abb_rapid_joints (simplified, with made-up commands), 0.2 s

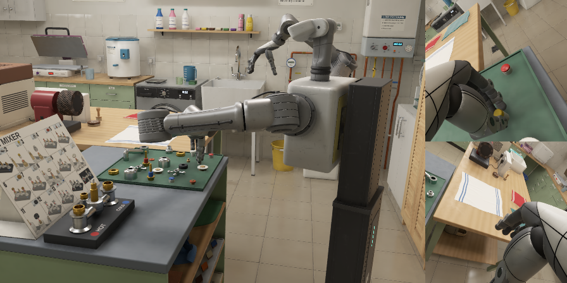R joints 26 98 17 111 -84 92 -150, 446 -402 1237, 0 0 -100, 100 0 0, 104, tips 9 -10 133, 25 112 135, 7 113 135, -11 113 131. L joints 73 42 -84 119 50 -49 44, 553 -44 896, -1 0 -100, -50 86 0, 8, tips 16 -37 135, 25 -61 135, 7 -62 136, -11 -45 63. Torso joints 699. Base. Camera -352 1361 1464, 49 -82 -28, -86 -52 2
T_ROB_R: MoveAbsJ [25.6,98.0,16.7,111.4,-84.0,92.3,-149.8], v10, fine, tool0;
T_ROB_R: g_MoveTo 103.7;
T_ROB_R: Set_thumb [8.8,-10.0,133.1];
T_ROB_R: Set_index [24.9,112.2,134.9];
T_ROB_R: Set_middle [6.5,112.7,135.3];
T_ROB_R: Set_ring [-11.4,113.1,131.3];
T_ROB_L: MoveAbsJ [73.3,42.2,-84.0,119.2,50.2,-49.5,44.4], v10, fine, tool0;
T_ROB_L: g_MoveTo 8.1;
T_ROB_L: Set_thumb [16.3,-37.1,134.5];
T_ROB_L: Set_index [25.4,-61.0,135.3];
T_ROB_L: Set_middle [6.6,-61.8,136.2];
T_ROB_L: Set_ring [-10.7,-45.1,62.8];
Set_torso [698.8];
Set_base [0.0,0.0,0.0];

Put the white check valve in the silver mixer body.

T_ROB_L: g_MoveTo 0.0;
T_ROB_L: Set_thumb [16.3,-45.1,132.5];
T_ROB_L: Set_index [25.0,-58.3,134.3];
T_ROB_L: Set_middle [6.4,-57.0,134.3];
T_ROB_L: Set_ring [-10.7,-45.2,62.4];
